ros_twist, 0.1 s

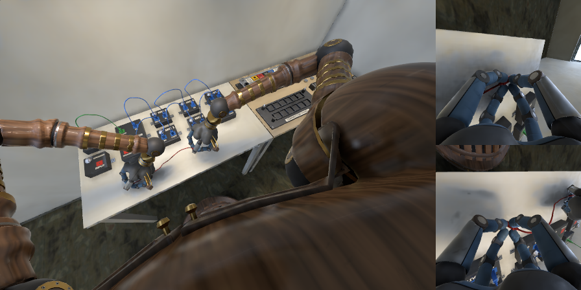R 461 -89 61, 2 49 -87, 74 58 34, 13, tips 0 -16 176, 17 -2 177, -3 17 177, -12 0 175. L 445 278 26, -5 72 -69, -74 44 51, 12, tips 0 15 176, 17 2 177, -3 -17 177, -13 0 176. Base. Camera 94 -31 757, 42 -22 -88, -46 -89 0

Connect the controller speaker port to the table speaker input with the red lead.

right_twist: {linear: {x: 0.000, y: 0.000, z: 0.000}, angular: {x: 0.00, y: 0.00, z: 0.00}}
right_gripper: {position: 0.000}
right_thumb: {thumb_x: 0.000, thumb_y: 0.000, thumb_z: 0.000}
right_index: {index_x: 0.000, index_y: 0.000, index_z: 0.000}
right_middle: {middle_x: 0.000, middle_y: 0.000, middle_z: 0.000}
right_ring: {ring_x: 0.000, ring_y: 0.000, ring_z: 0.000}
left_twist: {linear: {x: -0.001, y: -0.001, z: 0.049}, angular: {x: 0.00, y: 0.00, z: 0.00}}
left_gripper: {position: 0.000}
left_thumb: {thumb_x: 0.000, thumb_y: 0.000, thumb_z: 0.000}
left_index: {index_x: 0.000, index_y: 0.000, index_z: 0.000}
left_middle: {middle_x: 0.000, middle_y: 0.000, middle_z: 0.000}
left_ring: {ring_x: 0.000, ring_y: 0.000, ring_z: 0.000}
cmd_vel: {linear: {x: 0.000, y: 0.000}, angular: {z: 0.00}}
